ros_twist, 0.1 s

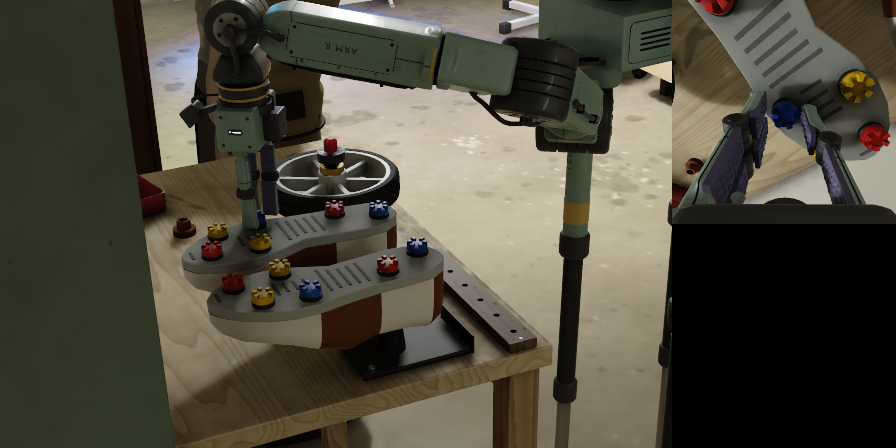R 764 47 152, 0 0 -100, 67 75 0, 31. Base. Camera 1219 1278 756, -38 -82 -44, -90 44 -5

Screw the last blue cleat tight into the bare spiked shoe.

twist: {linear: {x: 0.000, y: 0.000, z: 0.000}, angular: {x: -0.03, y: 0.00, z: 2.05}}
gripper: {position: 0.031}
cmd_vel: {linear: {x: 0.000, y: 0.000}, angular: {z: 0.00}}
